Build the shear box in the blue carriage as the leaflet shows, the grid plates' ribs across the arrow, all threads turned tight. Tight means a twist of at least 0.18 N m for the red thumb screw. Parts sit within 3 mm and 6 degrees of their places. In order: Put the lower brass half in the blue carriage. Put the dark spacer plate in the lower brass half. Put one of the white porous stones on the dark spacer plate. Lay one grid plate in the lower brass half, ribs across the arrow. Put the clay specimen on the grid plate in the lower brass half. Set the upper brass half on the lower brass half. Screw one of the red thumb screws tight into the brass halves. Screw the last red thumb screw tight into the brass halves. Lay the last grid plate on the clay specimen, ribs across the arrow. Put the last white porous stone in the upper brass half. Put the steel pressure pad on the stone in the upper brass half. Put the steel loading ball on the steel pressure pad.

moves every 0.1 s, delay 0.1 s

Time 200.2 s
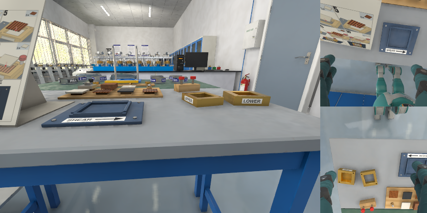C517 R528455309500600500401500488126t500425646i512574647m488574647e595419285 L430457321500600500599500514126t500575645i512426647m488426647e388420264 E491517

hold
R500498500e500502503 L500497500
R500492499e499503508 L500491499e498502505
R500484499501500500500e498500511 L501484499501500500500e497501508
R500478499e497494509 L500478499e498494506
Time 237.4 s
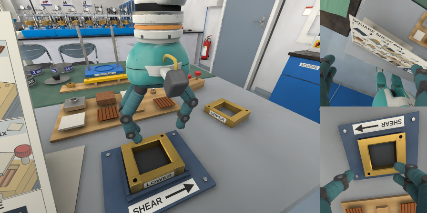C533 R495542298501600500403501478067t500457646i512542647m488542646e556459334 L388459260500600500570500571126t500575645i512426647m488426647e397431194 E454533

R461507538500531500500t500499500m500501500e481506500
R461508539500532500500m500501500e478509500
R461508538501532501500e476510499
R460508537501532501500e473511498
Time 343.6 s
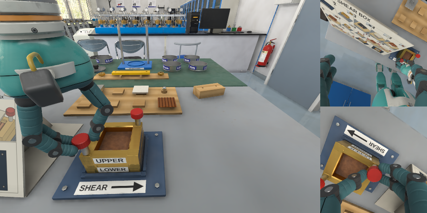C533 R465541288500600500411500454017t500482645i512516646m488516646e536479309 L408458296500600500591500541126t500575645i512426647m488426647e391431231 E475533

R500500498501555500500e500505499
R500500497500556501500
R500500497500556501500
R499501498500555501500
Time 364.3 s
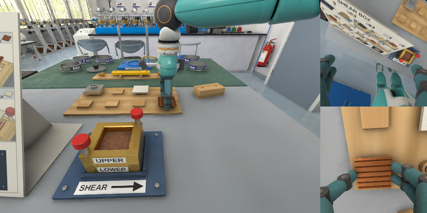C533 R504557346500600500500500600055t500464645i512536647m488536647e568488309 L408458296500600500591500541126t500575645i512426647m488426647e391431231 E475533

R489461479500494500500
R486460473500492500500
R482467468500491499500
R480476464499491499500
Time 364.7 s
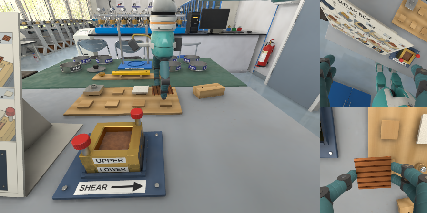C533 R499541338500600500490500600055t500464645i512536647m488536647e568482311 L408458296500600500591500541126t500575645i512426647m488426647e391431231 E475533

R477487459499492500500e485495502
R474494455500491500500e481498501
R474499453500491500500
R473500453499491500500
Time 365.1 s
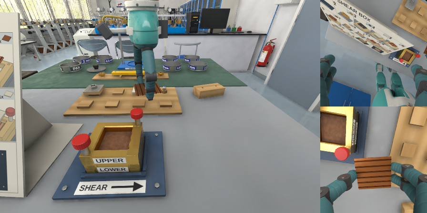C533 R488534321500600500477500597055t500464645i512536647m488536647e562480312 L408458296500600500591500541126t500575645i512426647m488426647e391431231 E475533

R475503456499492500500
R477506460500493500500
R484513471500495500500
R490520482
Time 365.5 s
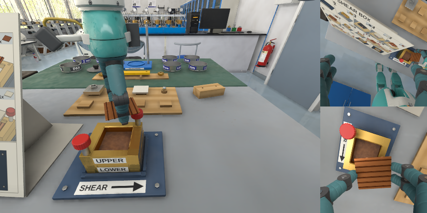C533 R476536300500600500464500593055t500464645i512536647m488536647e549484311 L407458296500600500591500541126t500575645i512426647m488426647e391431231 E475533

R496522492499503500500
R498518497500508500500
R500511500500512500500
R500504500500516501500
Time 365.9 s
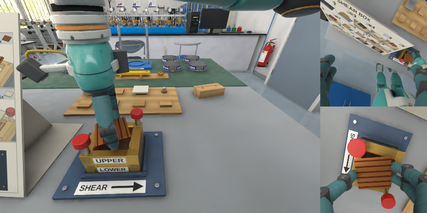C533 R474544297500600500469500595055t500464645i512536647m488536647e547488309 L408458296500600500591500541126t500575645i512426647m488426647e391431231 E475533

R500501500500517501500
R500500500500516500500
R500500500500512500500
R500499500500508500500
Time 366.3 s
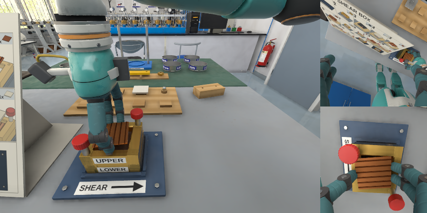C533 R474545297500600500492500600055t500464645i512536647m488536647e547490309 L408458296500600500591500541126t500575645i512426647m488426647e391431231 E475533

R500499500500504500500
R500500500
hold
hold
R501499501500501500500
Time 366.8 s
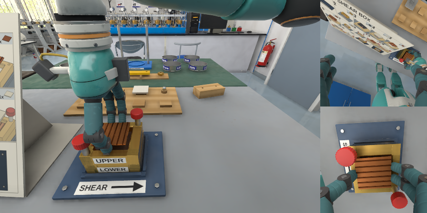C533 R474545297500600500500500600055t500464645i512536647m488536647e547491309 L408458296500600500591500541126t500575645i512426647m488426647e391431231 E475533

R502498501
hold
hold
R501500500
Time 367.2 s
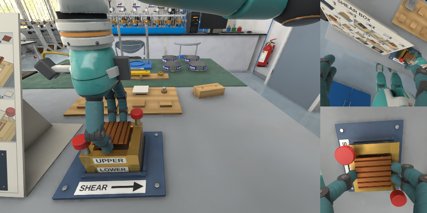C533 R474545297500600500501500600055t500464645i512536647m488536647e548491309 L408458296500600500591500541126t500575645i512426647m488426647e391431231 E475533

hold
R500500500
hold
R500500500500501500500
R500501501
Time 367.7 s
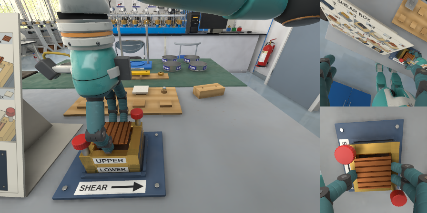C533 R475545297500600500501500600055t500464645i512536647m488536647e548491309 L408458296500600500591500541126t500575645i512426647m488426647e391431231 E475533

R500503501
R500503500
R500503500t500509499i500493499m500493499
R500500500t500503500i500498500m500498500
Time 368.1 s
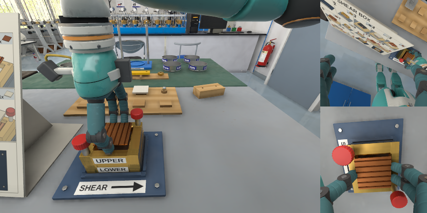C533 R475546297500600500502500600055t500464645i512536647m488536647e548491309 L408458296500600500591500541126t500575645i512426647m488426647e391431231 E475533

Rt500499500i500501500m500501500
Rt500498500i500502500m500502500
Rt500497500i500504500m500504500
Rt500496500i500505500m500505500
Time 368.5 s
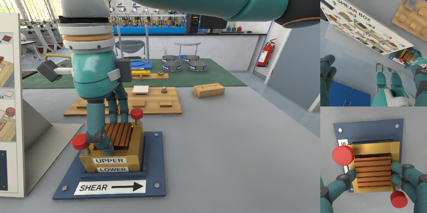C533 R475546297500600500501500600058t500462646i512537647m488537647e548491309 L407458296500600500591500541126t500575645i512426647m488426647e391431231 E475533

Rt500497500m500503500
hold
Rt500499500i500501500
R500498501
R500496503
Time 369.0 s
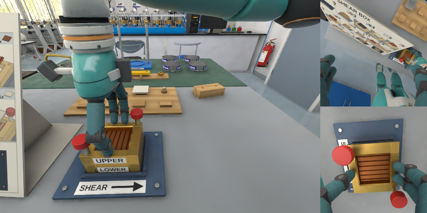C533 R475546297500600500501500600065t500459646i512541647m488541647e548491309 L408458296500600500591500541126t500575645i512426647m488426647e391431231 E475533

R500497508
R499499513
R499501514
R500502513
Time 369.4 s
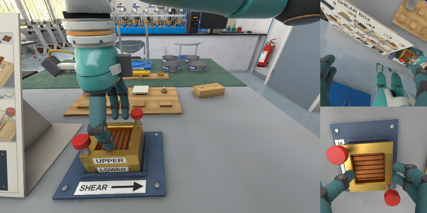C533 R475545301500600500501500600065t500458646i512541647m488541647e549490309 L408458296500600500591500541126t500575645i512426647m488426647e391431231 E475533

R500504508
R500505503
hold
hold
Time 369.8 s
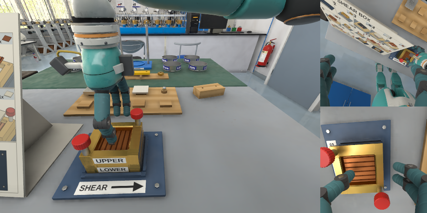C533 R475546304500600500501500600065t500458646i512541647m488541647e549490309 L408458296500600500591500541126t500575645i512426647m488426647e391431231 E475533

hold
R500502500
R500503500
R500504499
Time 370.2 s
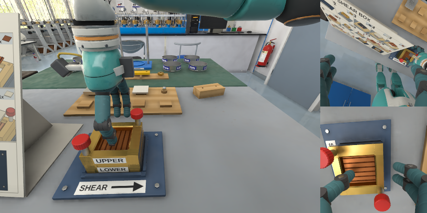C533 R475547304500600500501500600065t500458646i512541647m488541647e549491309 L408458296500600500591500541126t500575645i512426647m488426647e391431231 E475533

R500504500
R500505500
R500504500
R500503500
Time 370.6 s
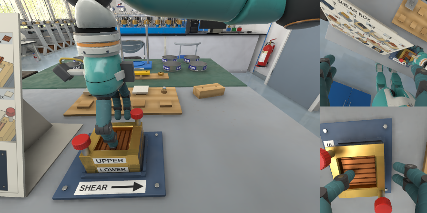C533 R475548304500600500501500600065t500458646i512541647m488541647e549491309 L408458296500600500591500541126t500575645i512426647m488426647e391431231 E475533

R500500500
hold
hold
hold
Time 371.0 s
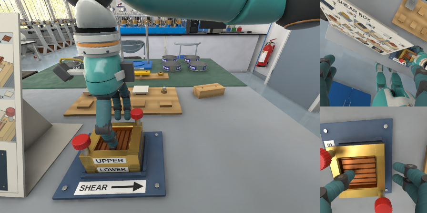C533 R475548304500600499501501600066t500458646i512541647m488541647e549492309 L408458296500600500591500541126t500575645i512426647m488426647e391431231 E475533

Rt500499500
hold
R500497500
R500492500
R500484500501500500500
R501475501
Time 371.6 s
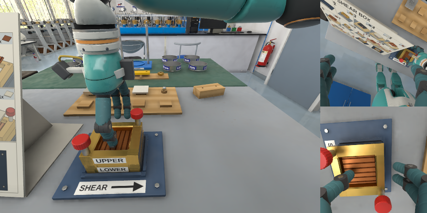C533 R475547304500600500501500600066t500458646i512541647m488541647e549491309 L408458296500600500591500541126t500575645i512426647m488426647e391431231 E475533

R504473507500499500500i500501500m500501500
R508476517500497500500
R514484527500494500500
R519492538500492500500
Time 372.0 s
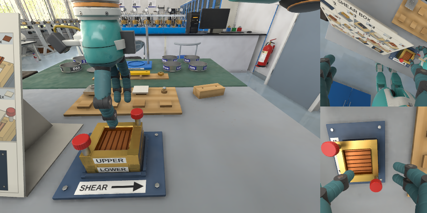C533 R476537308500600501499499600067t500457646i512542647m488541647e551485311 L407458296500600500591500541126t500575645i512426647m488426647e391431231 E475533

R523499544500490500500
R524502546500490500500
R522506545500490500500
R520511541500491500500
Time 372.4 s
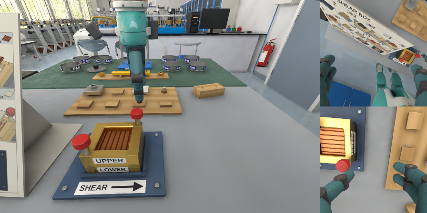C533 R487535328500600500484500599067t500457646i512542647m488541647e561482312 L408458296500600500591500541126t500575645i512426647m488426647e391431231 E475533

R516513533500493500500
R511512522501495500500
R506508513501497500500
hold
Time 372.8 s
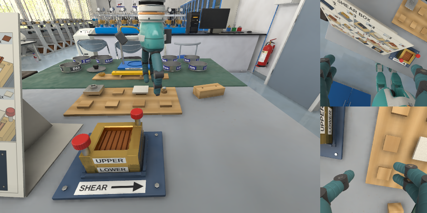C533 R494540340500600500475499597067t500457646i512542647m488541647e563483311 L408458296500600500591500541126t500575645i512426647m488426647e391431231 E475533

hold
hold
hold
R500500500
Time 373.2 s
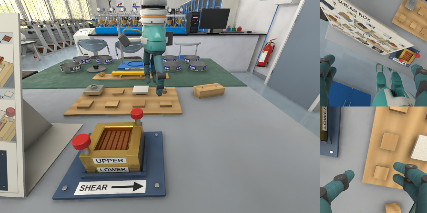C533 R494541341500600501474499597067t500457646i512542647m488541647e563483311 L408458296500600500591500541126t500575645i512426647m488426647e391431231 E475533

B501502498
B503506496
B506510493
B508514490
B511518486
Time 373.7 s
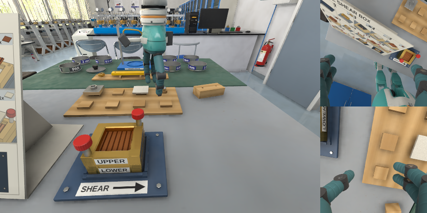C533 R494541341499600501474499597067t500457646i512542647m488541647e563483311 L408458296500600500591500541126t500575645i512426647m488426647e391431231 E475533

B513521484
B515525481
B516528479
B518530477
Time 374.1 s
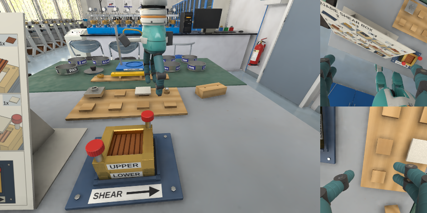C533 R494541341499600501474499597067t500457646i512542647m488541647e562483311 L408458296500600500591500541126t500575645i512426647m488426647e390431232 E475533

B519532476
B520534474
B522536472
B523537472
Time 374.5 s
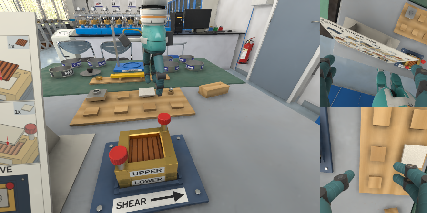C533 R494541341499600501474499597067t500457646i512542647m488541647e563483311 L408458296500600500591500541126t500575645i512426647m488426647e391431231 E475533

B523537472
B522537471
B522537471
B522537472
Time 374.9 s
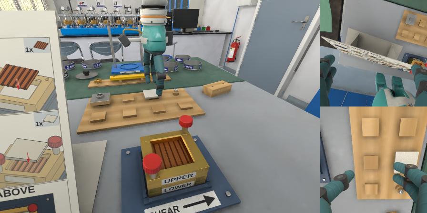C533 R494541341500600501474499597067t500457646i512542647m488541647e563483311 L407458296500600500591500541126t500575645i512426647m488426647e392431231 E475533

R500500500 B522536473
B521534474
B519532476
B517530478
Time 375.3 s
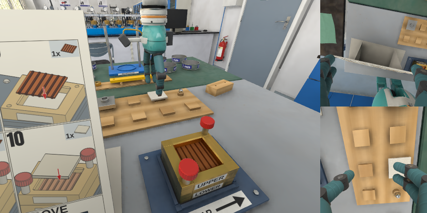C533 R494541341500600501474499597067t500457646i512542647m488541647e562483311 L407459296500600500591500541126t500575645i512426647m488426647e390431232 E475533

B516527479
B514524481
B512521484
B510517487
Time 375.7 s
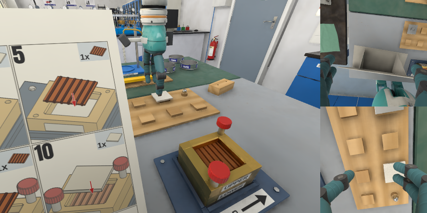C533 R494541341500600501474499597067t500457646i512542647m488541647e563483311 L407458296500600500591500541126t500575645i512426647m488426647e391431232 E475533

B508513490
B506510493
B503506496
hold
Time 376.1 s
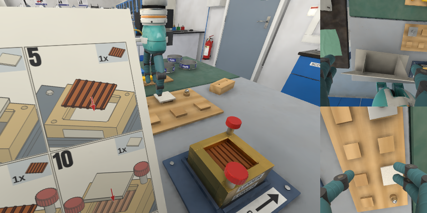C533 R494541341500600501474499597067t500457646i512542647m488541647e563483311 L408458296500600500591500541126t500575645i512426647m488426647e392431231 E475533

hold
hold
hold
hold
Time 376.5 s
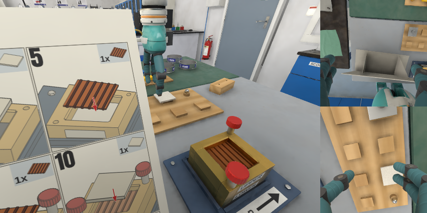C533 R494541341500600501474499597067t500457646i512542647m488541647e563483311 L408458296500600500591500541126t500575645i512426647m488426647e391431231 E475533

hold
hold
hold
hold
R501499502500498500500
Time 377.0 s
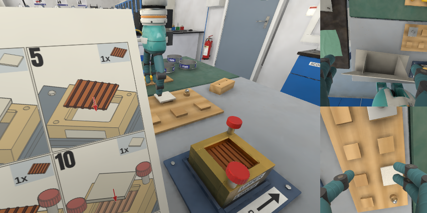C533 R494541341500600501474499597067t500457646i512542647m488541647e563483311 L408458296500600500591500541126t500575645i512426647m488426647e391431231 E475533

R503498507499496499500e499487502
R506495513498494498500e498476504
R509491518498493499500e498470504
R512489522499493500500e500468503
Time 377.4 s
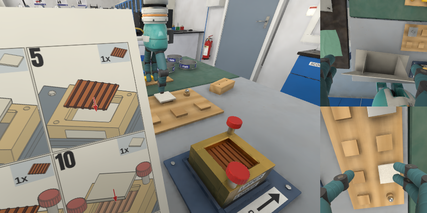C533 R496539345501600499467501595067t500457646i512542647m488541647e562474313 L408458296500600500591500541126t500575645i512426647m488426647e391431231 E475533

R514485526501495501500e501468501
R513486524501497501500e501474500
R510488518501498501500e500481500
R505494509e500490500
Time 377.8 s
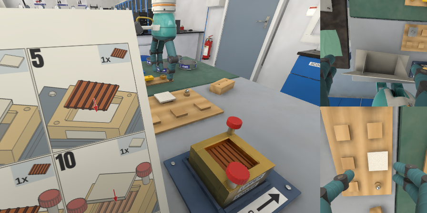C533 R501534354500600500462501592067t500457646i512542647m488541647e563465313 L408458296500600500591500541126t500575645i512426647m488426647e391431231 E475533

R502496503
hold
R500500500
hold
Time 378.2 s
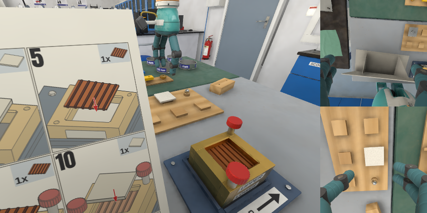C533 R503532356500600500461500592067t500457646i512542647m488541647e563462313 L408458296500600500591500541126t500575645i512426647m488426647e391431231 E475533

B499502500
B495508500
B489515500
B486520500
B488518500
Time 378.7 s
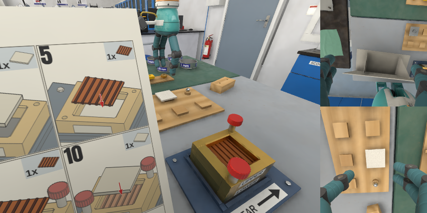C533 R503533356500600500461500592067t500457646i512542647m488541647e562462311 L408459296500600499591501541126t500575645i512426647m488426647e390431229 E475533

B493511499
hold
hold
hold
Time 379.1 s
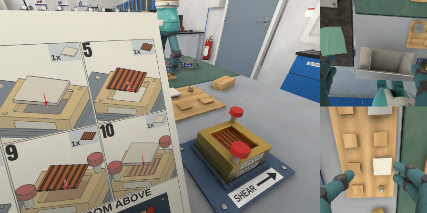C533 R503532356500600500461500592067t500457646i512542647m488541647e563462313 L407459296500600500591500541126t500575645i512426647m488426647e392432231 E475533

hold
hold
hold
hold
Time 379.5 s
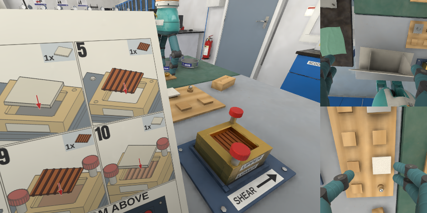C533 R503532356500600500461500592067t500457646i512542647m488541647e563462313 L408458296500600500591500541126t500575645i512426647m488426647e392431231 E475533

hold
hold
hold
R500499501
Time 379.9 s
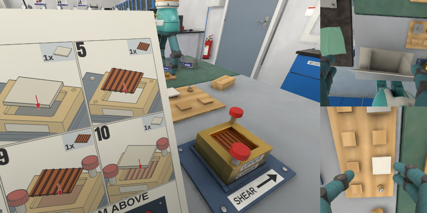C533 R503532356500600500461500592067t500457646i512542647m488541647e563462313 L408458296500600500591500541126t500575645i512426647m488426647e391431231 E475533

R502499503
R504507507
R507519512
R508531515
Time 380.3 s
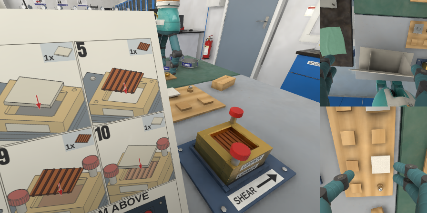C533 R504533358500600500461500592067t500457646i512542647m488541647e563463313 L408458296500600500591500541126t500575645i512426647m488426647e391431231 E475533

R509536517
R507530513
R504519507
R501508503
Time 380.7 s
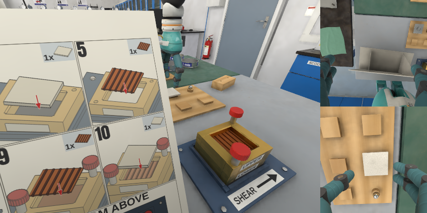C533 R508547364500600499461501592067t500457646i512542647m488541647e559471313 L408459296500600500591500541126t500575645i512426647m488426647e391431231 E475533

hold
hold
R500507500
R500514500
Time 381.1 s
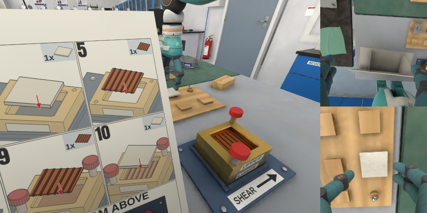C533 R508549364500600500461500592067t500457646i512542647m488541647e559472313 L408458296500600500591500541126t500575645i512426647m488426647e391431231 E475533

R500519500
R500521501
R500517500
R500509500
